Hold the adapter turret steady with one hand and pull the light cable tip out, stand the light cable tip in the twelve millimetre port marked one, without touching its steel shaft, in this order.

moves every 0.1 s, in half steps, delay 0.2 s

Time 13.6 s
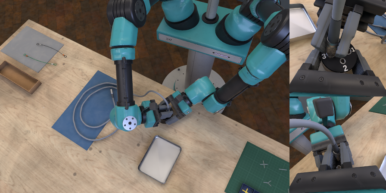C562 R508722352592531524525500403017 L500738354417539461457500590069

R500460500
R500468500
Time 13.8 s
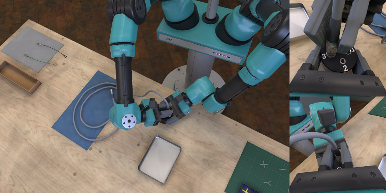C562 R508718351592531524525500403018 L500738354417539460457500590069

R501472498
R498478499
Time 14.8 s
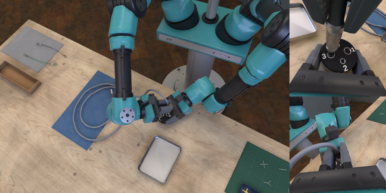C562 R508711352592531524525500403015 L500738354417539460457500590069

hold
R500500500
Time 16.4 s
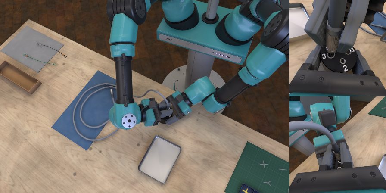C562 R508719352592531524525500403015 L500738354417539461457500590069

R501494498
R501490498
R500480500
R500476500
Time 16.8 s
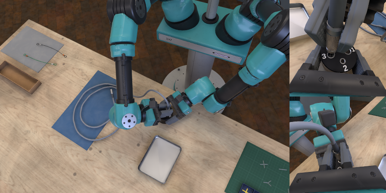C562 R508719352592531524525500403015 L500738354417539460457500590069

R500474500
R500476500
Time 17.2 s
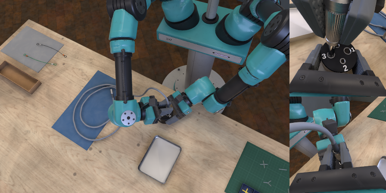C562 R508713352592531524525500403015 L500738354417539460457500590069

hold
R500498500
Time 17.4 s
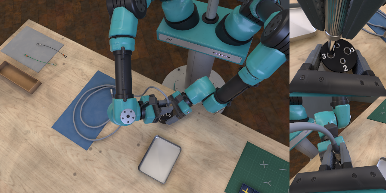C562 R508711352592531524525500403015 L500738354417539460457500590069

hold
hold
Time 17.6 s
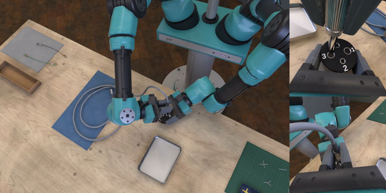C562 R508711352592531524525500403015 L500738354417539460457500590069

R493500506
R486502514
R481506520498500499500
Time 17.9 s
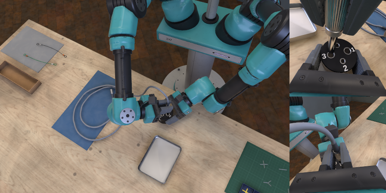C562 R508711352592531524525500403015 L500738354417539460457500590069

R479508524497500501500
R481506520
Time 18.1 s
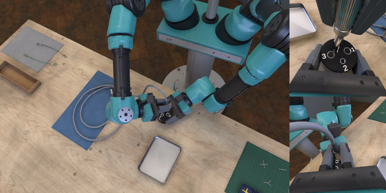C562 R506712354592531524525500403015 L500738354417539460457500590069

R485504515
R490504509
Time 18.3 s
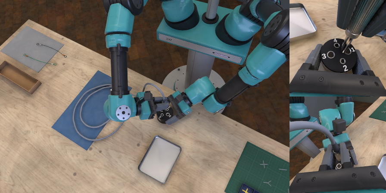C562 R503712356592532523525499403015 L500738354417539460457500590069

R497502503
hold
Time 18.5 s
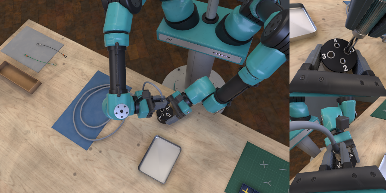C562 R502713357592532523525499403015 L500738354417539460457500590069

hold
hold
R501502498
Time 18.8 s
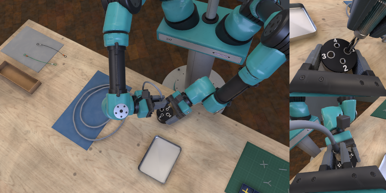C562 R502713358592532523525499403015 L500738354417539460457500590069

R501506498
R501510498
R500510500
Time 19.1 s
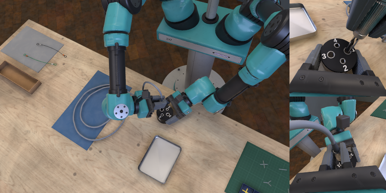C562 R502714357592532523525499403015 L500738354417539460457500590069

R500510500
R500510500
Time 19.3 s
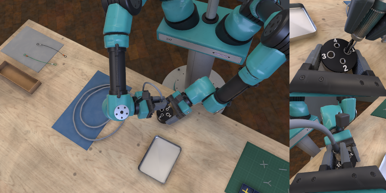C562 R502715357592532523525499403015 L500738354417539460457500590069

R500512500
R500510500
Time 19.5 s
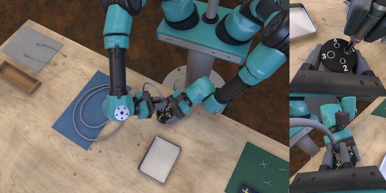C562 R502716357592532523525499403015 L500738354417539460457500590069

R502510501
R502510501
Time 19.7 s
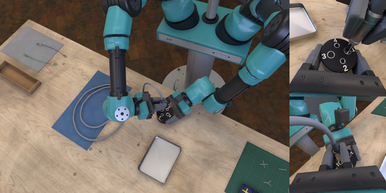C562 R502717357592532523525499403015 L500738354417539460457500590069

R500512500
R500512500500500500500
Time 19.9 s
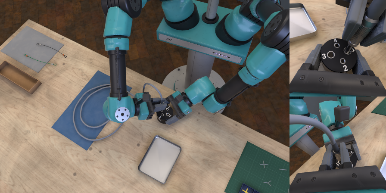C562 R502718357592532523525499403015 L500738354417539460457500590069

R500510500
R500510500
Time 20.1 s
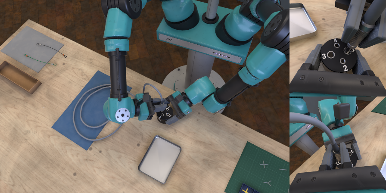C562 R502720357592532523525499403015 L500738354417539460457500590069

R500510500
R500510500
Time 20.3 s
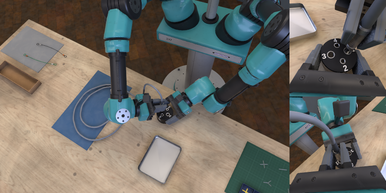C562 R502720357592532523525499403015 L500738354417539461457500590069

R500510500
R500512500
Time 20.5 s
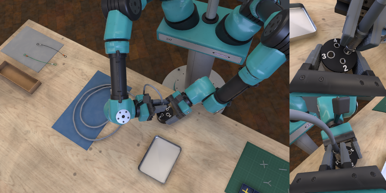C562 R502722357592532523525499403015 L500738354417539461457500590069

R500512500
R500510500
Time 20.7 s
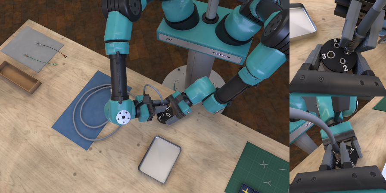C562 R502723357592532523525500403015 L500738354417539461457500590069

R500510500
R500508500
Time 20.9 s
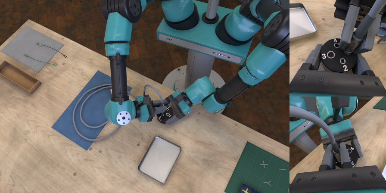C562 R502724357592532523525500403015 L500738354417539461457500590069

R500500500
hold
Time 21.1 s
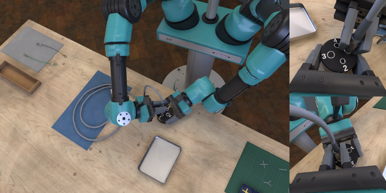C562 R502724357592532523525499403015 L500738354417539461457500590069

hold
hold
hold
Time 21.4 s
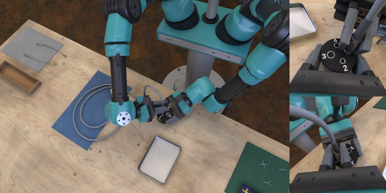C562 R502725357592532523525499403015 L500738354417539461457500590069

hold
R500500500500500500511 L500500500500500500515
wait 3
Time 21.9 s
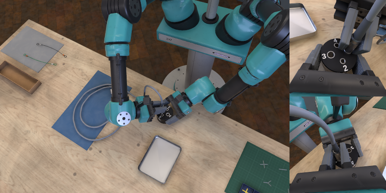C562 R502725357592532523525500403022 L500738354417539461457500590076

hold
R492498499 L509498504
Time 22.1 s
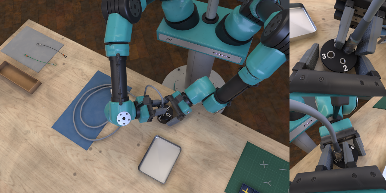C562 R502725357592532523525500403026 L500738354417539461457500590084

R478496495 L522496509
R457490489 L540490519
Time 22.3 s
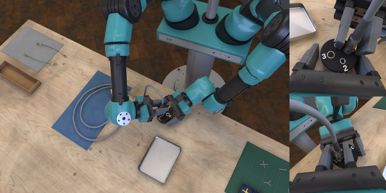C562 R502724357592532523525499403026 L500738354417539461457500590084

R440482483500500500524 L556482528500500500510
R432472482 L566472530
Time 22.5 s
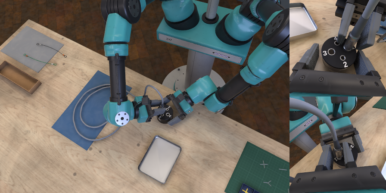C562 R499724356592532523525499403026 L503738356417539461457500590084

R432466482 L565466532
R435458484 L559460529
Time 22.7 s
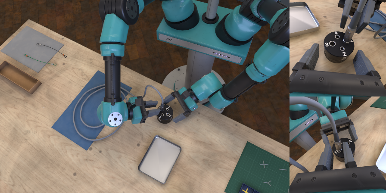C562 R492721354592532523525499403035 L510735359417539460457500590092

R441454486 L553454524
R456460490 L541460517
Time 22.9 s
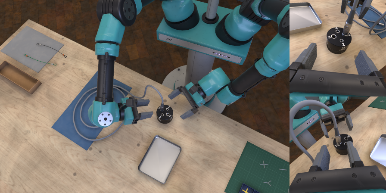C562 R484717353592532523525499403050 L517731362417539460457500590094

R474472494 L525472513
R488486497 L512486507
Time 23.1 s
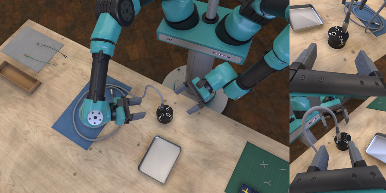C562 R479713351592532523525499403050 L521727364417539460457500590094

R494494498
hold
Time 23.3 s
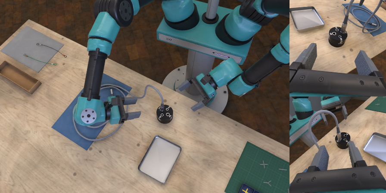C562 R476710351592532523525499403050 L524724366417539460457500590094

hold
hold
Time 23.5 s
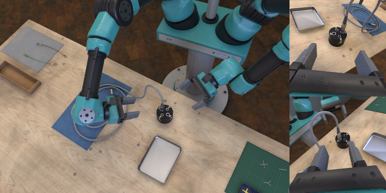C562 R476709350592532523525499403050 L524724366417539461457500590094

hold
hold
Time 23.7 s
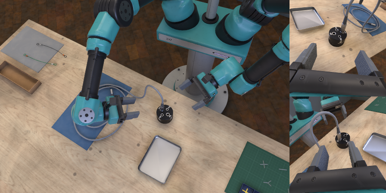C562 R476709350592532523525499403050 L524724366417539461457500590094

hold
hold
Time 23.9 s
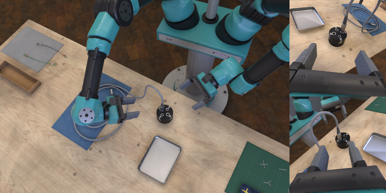C562 R476709350592532523525499403050 L524724366417539461457500590094

hold
hold
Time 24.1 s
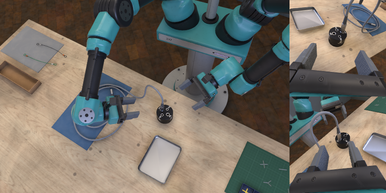C562 R476709350592532523525499403050 L524724366417539461457500590094

hold
